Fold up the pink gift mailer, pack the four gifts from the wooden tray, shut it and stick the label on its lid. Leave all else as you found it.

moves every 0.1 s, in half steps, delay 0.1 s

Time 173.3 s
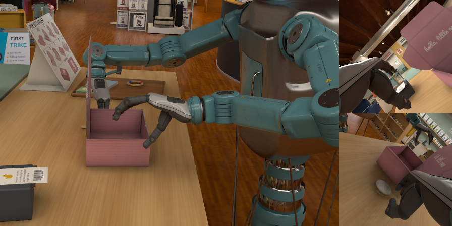C518 R454624614500600500527500404015t517525607i517568608m507543574e507574667 L485591510430571494571571506085t515503625i521403625m504403626e584561461

R494502498
hold
hold
R499516502
R499532502
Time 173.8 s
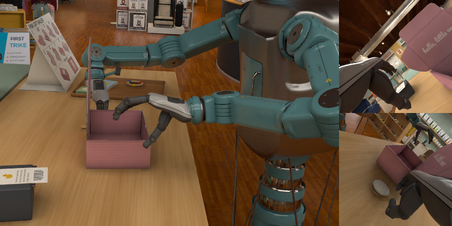C518 R453624613500600500527500404016t517525607i517568608m507543574e506574665 L485591510430571494571571506085t515503625i521403625m504403626e584561461

R500534500
R501524498
R501512498
hold
Ri500500501
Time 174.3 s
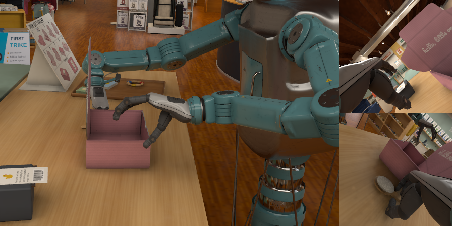C518 R453630613500600500527500404016t517525607i517568607m507543574e507575663 L485591510430571494571571506085t515503625i521403625m504403626e584561461

hold
Rt500503500i500498501
Rt500505500i500496501
Ri500495501
R501502504t500503500i500495500
Rt500502500i500495500
Rt500502500i500495500
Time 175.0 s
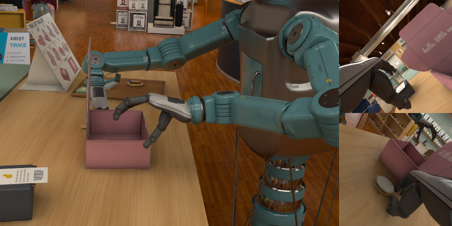C518 R453630613500600500527500404008t517530607i518563608m507543574e507575663 L485591510430571494571571506085t515503625i521403625m504403626e584561461

R500502500t500499500i500500501
Rt500501499i500498499
Rt501504497i501496497m500500497
Rt501507497i501494497
Rm500500497
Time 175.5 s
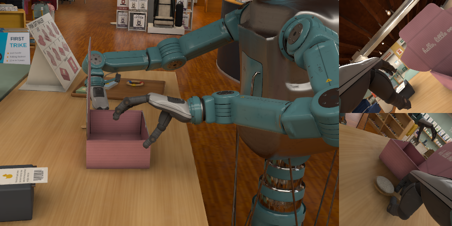C518 R453630613500600500527500404006t518531606i518560607m507543573e507575663 L485591510430571494571571506085t515503625i521403625m504403626e584561461

Rt500507497i501492497m500500497
Rm500500497
Rm500500497
Rm500500497
hold
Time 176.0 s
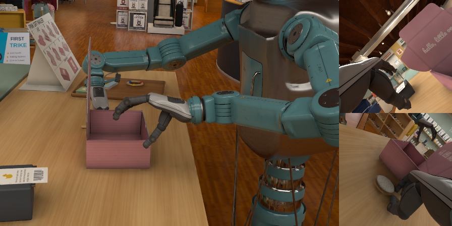C518 R453630613500600500527500404005t518532606i518561607m507543568e507575663 L485591510430571494571571506085t515503625i521403625m504403626e584561461

Rm500500497
R500496500
R500490500
R500486500m500501498
R500482500
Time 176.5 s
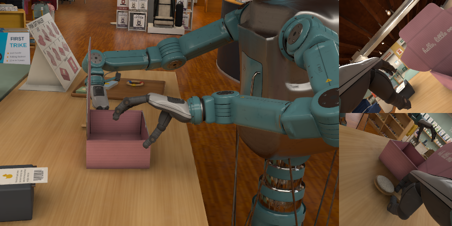C518 R453629613500600500527500404005t518532606i518561608m507544564e507575664 L485591510430571494571570506085t515503625i521403625m504403626e584561461

R505470504
R510456509
R513448512
R514444510
R516442511e499484531
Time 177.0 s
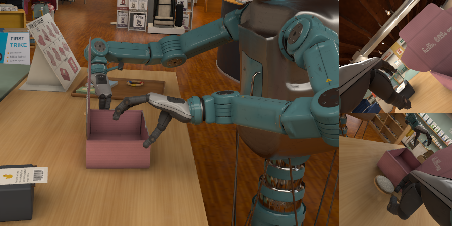C518 R455619615499600500527500404006t518532606i518561608m507545563e507574669 L485591510430571494571571506085t515503625i521403625m504403626e584561461

R513448512
R508468509
hold
R500498500
hold
R502496499
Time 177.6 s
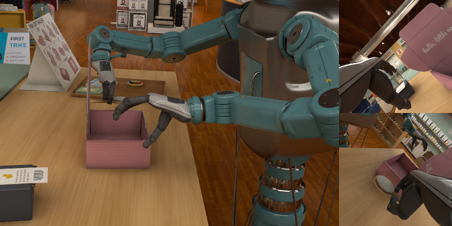C518 R457610617500600500527500404006t518532606i518561608m507545563e507571674 L485591510430571494571570506085t515503625i521403625m504403626e584561461

R516472494500506500500
R530448488500512500500
R536442469500512500500
R532452445501510498500
R523472419499508498500
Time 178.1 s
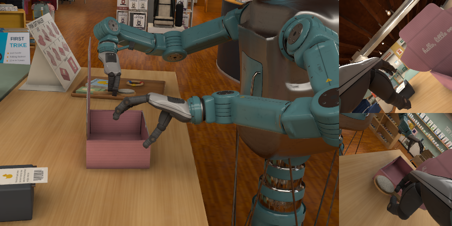C518 R463601614499600500521500402006t518532606i518561608m507545563e508571678 L485591511430571494571571506085t515503625i521403625m504403626e584561461

R515492404
R510500399500502500500
R508500398
R511500397500502500500
R511500397
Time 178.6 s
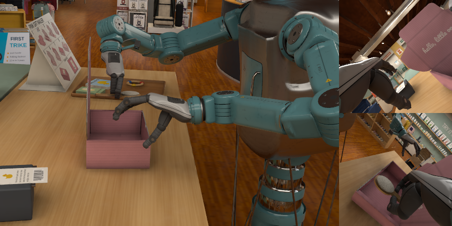C518 R467597591500600500517500401006t518532606i518561608m507545563e504570662 L485591510430571494571570506085t515503625i521403625m504403626e584561461

R510500399499502502500
R510500399499502502500
R510498399
R510500405498502499500e500468427
R506500441
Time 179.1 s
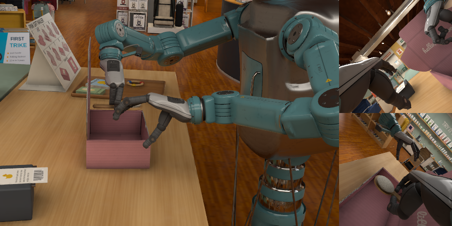C518 R470597561500600501515501401006t518532606i518561608m507545563e503567640 L485591510430571494571570506085t515503625i521403625m504403626e584561461

R501500482
R498500499
R500500500499500502500
R500500500
Rt499506497i502491495m500501500
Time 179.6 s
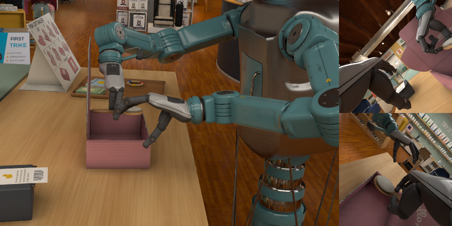C518 R470597553500600500514500401006t518532606i518561608m507545563e503563634 L485591511430571494571571506085t515503625i521403625m504403626e584561461

R499504502
R500530500
R501560498e507518504
R501574498e507518504
R498574501e508522500
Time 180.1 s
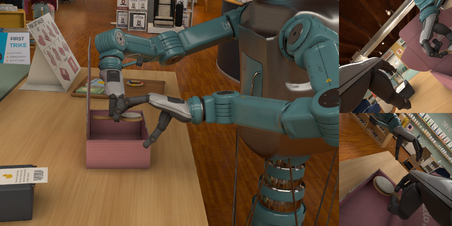C518 R470602553500600500514500401006t517532606i518561608m507545562e504566634 L485591510430571494571571506085t515503625i521403625m504403626e584561461

R499574502e511524497
R500572500e507516496
R502564501e505508495
R500552500e504504495
R500538500e504504493
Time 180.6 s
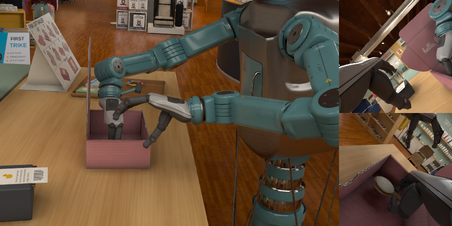C518 R470623553500600500514500401006t517532606i518561608m507545563e506570634 L485591510430571494571571506085t515503625i521403625m504403626e584561461

R500528500e504504495
R500514500e501502498
hold
hold
hold
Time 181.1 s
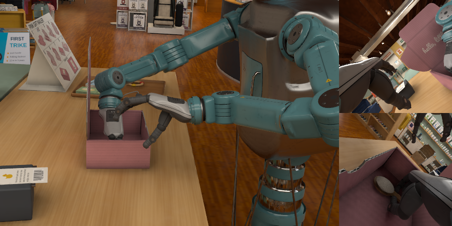C518 R470630553500600500514500401006t517532606i518561608m507545563e506571633 L485591510430571494571570506085t515503625i521403625m504403626e584561461

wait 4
R499498498t500503499i500495498
Rt501500500i500499500
R500496500t500499500i500501500e495490503
R502490501t500498500i501502500e491484508
R500456500t499497500i500502499
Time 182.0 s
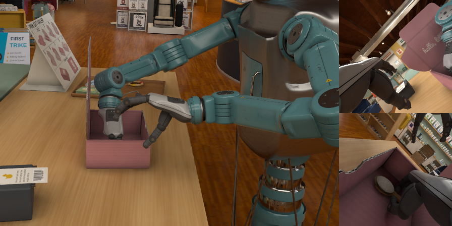C518 R470629553500600500514500401007t518531607i518562608m507545563e506570632 L485591510430571494571571506085t515503625i521403625m504403626e584561461

R500420500t500496501i500503500
R500402500t499492500i499508500m500499504
R499402504t499490501i498511500m500498507
R498406514501504498500m500498507
R497418532500508500500t500497499m500499507e480460546
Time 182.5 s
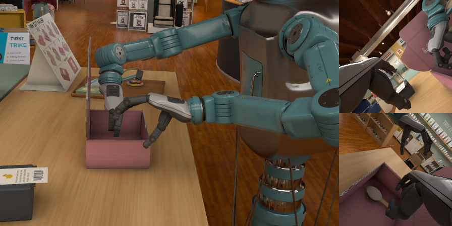C518 R470609553499600500514500401020t517522607i517570608m507544566e501561637 L485591510430571494571571506085t515503625i521403625m504403626e584561461

R496448565502516501500e484478579
R492478593502522501500m500501503e496502603
R490496607502526501500
R491500610502526501500
R492500608504526501500
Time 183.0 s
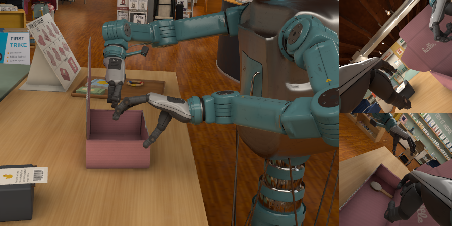C518 R468597572498600501498501400025t517519606i516575608m507544574e499557659 L485591511430571494571571506085t515503625i521403625m504403626e584561461

R490500607504526501500
R490502609504526501500
R490500609504526501500
R490500607504526501500e540486584
R490500607504526501500
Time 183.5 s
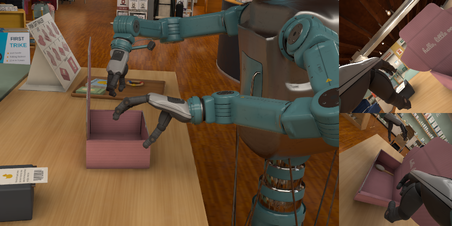C518 R466597602497600504473504404025t517519606i516575608m507544574e507557685 L485591510430571494571571506085t515503625i521403625m504403626e584561461

R490500607503526503500
R488502607501528502500
R486504606502528501500
R484506608504530501500
R482506605503532503500
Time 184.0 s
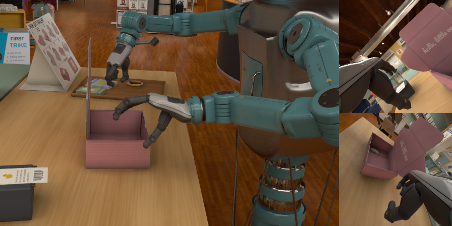C518 R463597632497600507449505414025t517519606i516575608m507544574e520554705 L485591510430571494571571506085t515503625i521403625m504403626e584561461

R480508605503534503500
R477510604506534502500
R473510602505536504500
R473512601503536503500e533484524
R474514599503536503500e526484518
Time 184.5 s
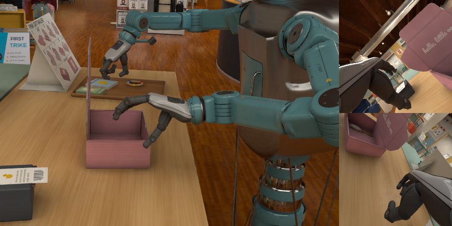C518 R458599657497599511427506432025t517519606i516575608m507544574e532551715 L485591510430571494571571506085t515503625i521403625m504403626e584561461

R472512598505536504500
R474512597505536504500
R474512599503536503500
R472512598503536503500
R472514598505538504500
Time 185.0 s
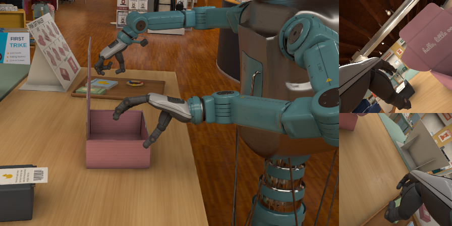C518 R450603687499599515407505464025t517519606i516575608m507544574e538548719 L485591510430571494571571506085t515503625i521403625m504403626e584560461

R472514598505538504500
R472512598505536504500
R472512598505536504500
R472512598503536503500
R474512599505536504500
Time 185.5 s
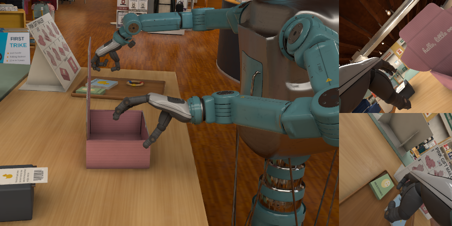C518 R443607714503598518400503498025t517519606i516575608m507544574e536550718 L485591510430571494571571506085t515503625i521403625m504403626e584560461

R472512598505536504500e467506478
R472512590505534505500
R482506555503522503500
R494502519
hold
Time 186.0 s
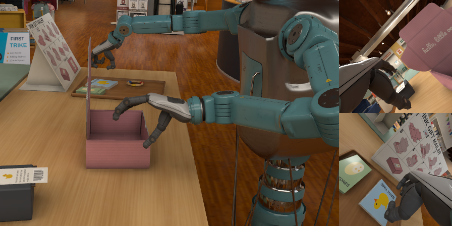C518 R436610737506598519404500527025t517519606i516575608m507544574e528552712 L485591511430571494571570506085t515503625i521403625m504403626e584561461

hold
hold
hold
Rt500499501i500502501m500500501
Rt500490510i499515506m499504513
Rt500474514i501535506m497525534
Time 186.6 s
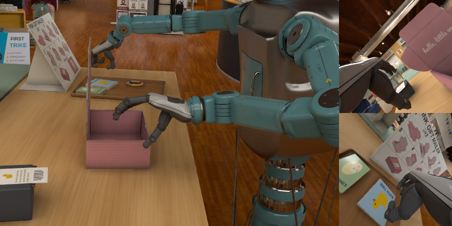C518 R436610738506598520404500528025t517519606i516575608m507544574e528552712 L485591510430571494571571506085t515503625i521403625m504403626e584561461

Rt500459507i503545499m497564537
Rt497456491i506537493m499577519
Rt496470487i504521493m501556501
Rt499485489m501525494
Rm500511495
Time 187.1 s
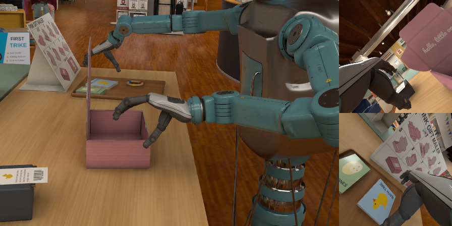C518 R436610738506598520404500528096t515471613i520627608m504619613e528552712 L485591510430571494571571506085t515503625i521403625m504403626e584561461

hold
R498504499t500505505i501493506m500497504
R498514501t500505505i501493505m500496504
R498522501i500493505m500495504
R499524502500498500500t500503503i500494504m500495504
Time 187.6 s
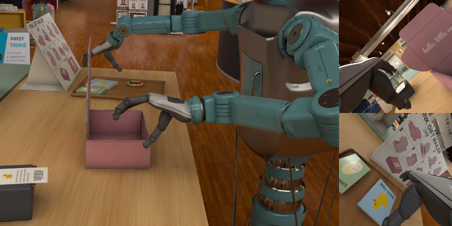C518 R436611738506598520404500528096t515467610i521625612m504626612e527553712 L485591510430571494571571506085t515503625i521403625m504403626e584561461

R499522502t500503502m500495504
R499522502t500503502i500496503m500495504
R498520499t500503502i500496503m500495504
R499520498t500503502m500495504
R500520500t500503502i500496503m500495504
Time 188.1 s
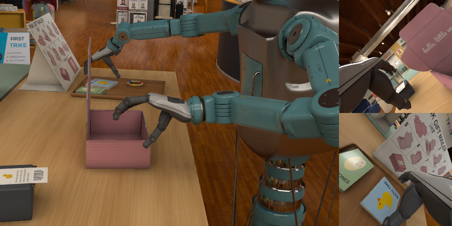C518 R436617738506598520404500527096t515472614i521618617m504619618e526555710 L485591510430571494571570506085t515503625i521403625m504403626e584561461

R502520501t500504502i500496503m500494503
R500520500t500504502i500495503m500494503
R500520500t500504502i500494503m500494503
R500518500t500504502i500495503m500495502
R500516500t500504502i500496502m500495502
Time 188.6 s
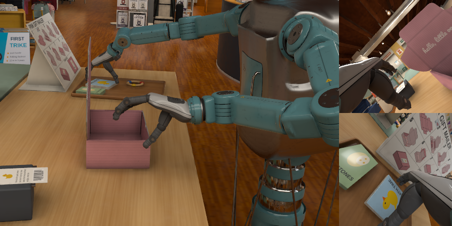C518 R436622738506598520404500527096t515478618i521611621m504610623e525558709 L485591510430571494571571506085t515503625i521403625m504403626e584561461

R500510500t500503502i500496502m500496501
R500504500t500502502i500495502m500496501
Rt500504503m500494501
Rt500505503m500495500
Rt500507503i500498501m500495500
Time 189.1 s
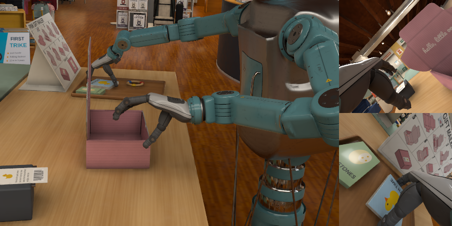C518 R436625738506598520404500527096t515483621i521605624m504603625e525559708 L485591510430571494571571506085t515503625i521403625m504403626e584561461

R500502500t501502501i500497501m500501500
Rt501508503i500493502m500498500
Rt500515504i500489502m500496500
Rt500520505i500487503m500493501
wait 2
R500486500
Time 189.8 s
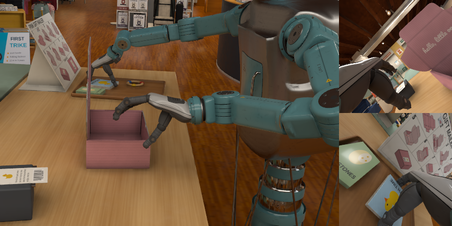C518 R436624738506598520404500527096t515485622i521602625m504602626e525559708 L485591510430571494571571506085t515503625i521403625m504403626e584561461

R500466500m500494500
R501436498
R503418488500496500500
R512426460500484500500
R520448429500472500500
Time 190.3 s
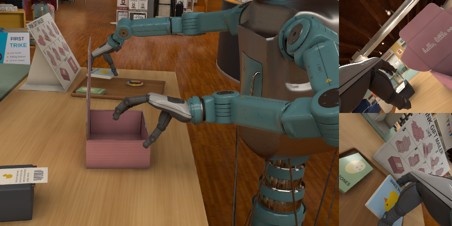C518 R436610736505598520403500524096t515485622i521602625m504601625e528554712 L485591510430571494571571506085t515503625i521403625m504403626e584561461

R525468413500464500500
R526480408500462500500e537482523
R527488406498462499500e526480518
R528488404498462499500
R528488404499462498500
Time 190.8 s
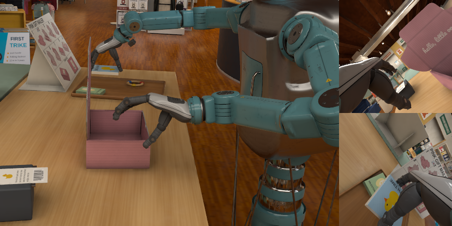C518 R443603712498598521400499491096t515485622i521602625m504601625e538548719 L485591510430571494571570506085t515503625i521403625m504403626e584561461

R528488404499462498500
R527488406498462499500
R527486406498462499500
R527486406500462500500
R527486406500462500500
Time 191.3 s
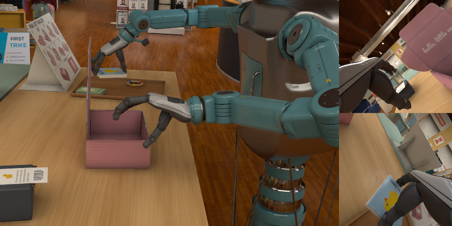C518 R450600687491598519410500457096t515485622i521602625m504601625e540547720 L485591510430571494571571506085t515503625i521403625m504403626e584561461

R526486408498462499500
R526486408498462499500
R525486405500462500500
R525486405500464500500
R526488403499464498500e463504477
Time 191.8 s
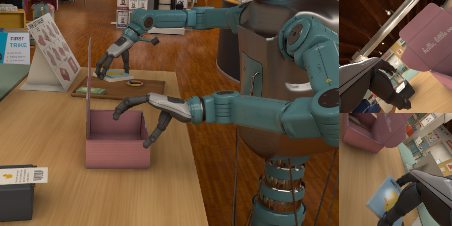C518 R457596661484598515430500428096t515485622i521602625m504601625e536548718 L485591510430571494571571506085t515503625i521403625m504403626e584561461

R526488401499462498500
R525490397500462500500
R524492395500464500500
R520494393500466500500
R518496393498468499500
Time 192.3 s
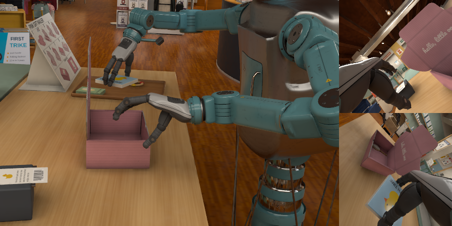C518 R463593633481598509459501409096t515485622i521602625m504601625e525551710 L485591510430571494571570506085t515503625i521403625m504403626e584561461

R518498393498468499500
R516498392500470500500e446508435
R516498394500470500500e448504427
R516498394500470500500e454506422
R516500394498470499500e457506417
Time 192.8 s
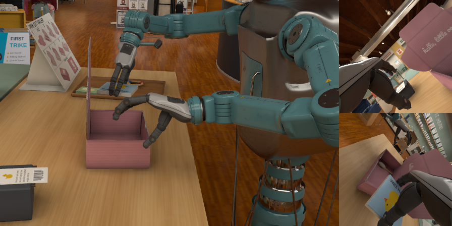C518 R468593604480598503487501401096t515485622i521602625m504601625e510555692 L485591510430571494571571506085t515503625i521403625m504403626e584561461

R516500392498470501500
R516500392499472502500t502518504i499489502
R516498401500474500500
R509498438500482500500
hold
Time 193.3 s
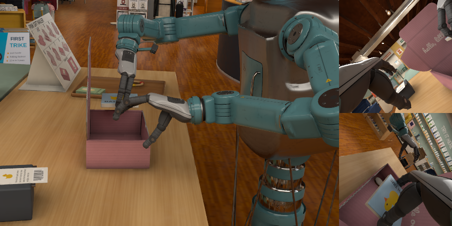C518 R472593576480598498513500401096t516486622i521602625m504601625e500556668 L485591510430571494571570506085t515503625i521403625m504403626e584561461

R500500500t499518505m500493501
hold
R500506500
R499538502
R499574502t500515503i500489501m500494500
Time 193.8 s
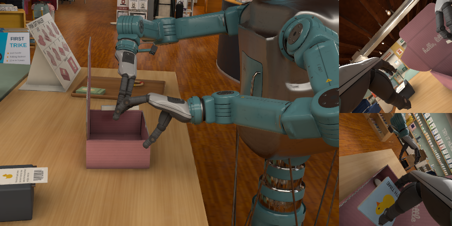C518 R472594575479598497514500401083t515497626i520594627m504596626e500556666 L485591510430571494571571506085t515503625i521403625m504403626e584561461

R499590502500502500500t500509501m500497499
R499588502t500490497i501507498m500500499
R500556500t500490497i501505498m500496499e508520500
Rt500493498i501503499m500495500
Rt500501499i500497499
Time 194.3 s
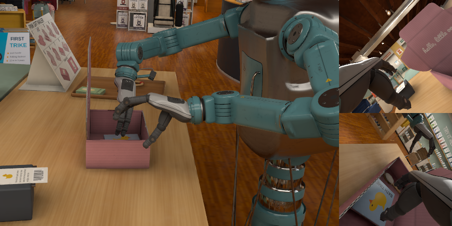C518 R472613575479598497514500401079t515498625i521593626m504591625e503566666 L485591510430571494571571506085t515503625i521403625m504403626e584561461

Rt500504500i500496500m500495500
R500500500i500495500m500495500
Rt500504500i500494500m500495500
Rt500504500m500495500
Rt500504500i500495500m500495500
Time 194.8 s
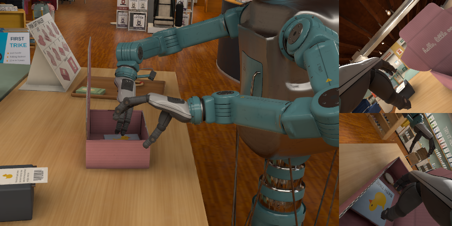C518 R472613575479598498514500401067t515502625i521586625m504583625e503565666 L485591510430571494571570506085t515503625i521403625m504403626e584561461

Rt500504500i500495500m500495500
Rt500504500i500495500m500495500
Rt500504500i500495500m500495500
Rt500504500i500495500m500495500
Rt500504500i500495500m500495500
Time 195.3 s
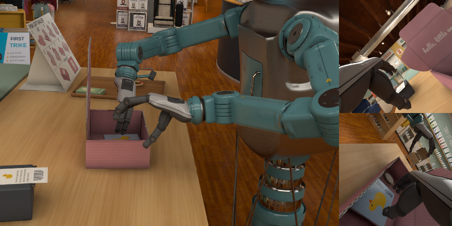C518 R472613575479598498514500401054t515508625i521578625m505575625e503565666 L485591510430571494571571506085t515503625i521403625m504403626e584561461

Rt500504500i500495500m500495500
Rt500505500i500495500m500495500
Rt500505500i500495500m500495500
Rt500505500i500495500m500495500
Rt500505500i500495500m500495500
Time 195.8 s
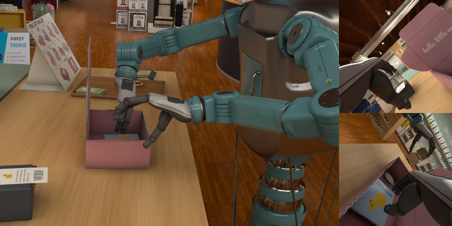C518 R472613575479598498514500401039t515515625i521570625m505567625e503565666 L485591510430571494571571506085t515503625i521403625m504403626e584561461

Rt500506500i500495500m500495500
Rt500506500i500495500m500495500
Rt500506500i500495500m499495500
Rt500506500i500495500m499495500
Rt500506500i500495500m500495500
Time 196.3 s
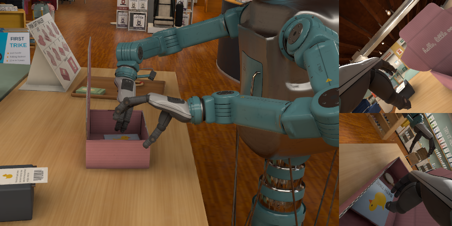C518 R472613575479598498514500401023t516523625i521563625m504560626e503565666 L485591510430571494571571506085t515503625i521403625m504403626e584561461

Rt500506500i500495500m500494500
Rt500506500i500495500m500494500
Rt499506500i500494500m500495500
Rt499506500i500494500
R500498500i500498500m500503500
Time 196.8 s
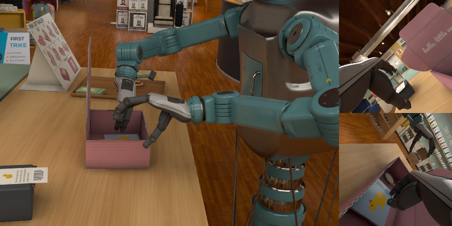C518 R472613575479598498514500401006t515532625i521555626m504551626e503565666 L485591510430571494571571506085t515503625i521403625m504403626e584561461

R500470500t500497500i500510500m500513500
R499430504t500490500i500517500m500514500
R496422528498508499500t500485500i500520500m500518500
R491438560499520498500t500482500i500519500m500519500
R487466588499528498500t500482500i500518500m500518500
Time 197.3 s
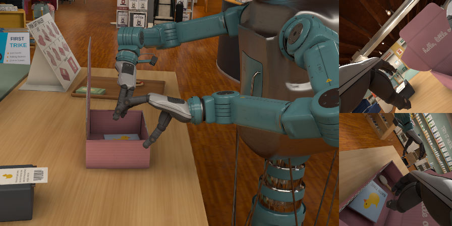C518 R471600579479598498509500400032t515523625i521571626m504570626e502560669 L485591510430571494571571506085t515503625i521403625m504403626e584560461

R485488602497532497500t500482499i500517499m500519499
R486498608497534495500t500482499i500517499m500518499e542492593
R483500610497536495500t500482499i500514500m500518500e546488588
R483502610497536497500t501482498i500517498m500518499e551488583
R484502608497534497500t501483494i500517494m500517495
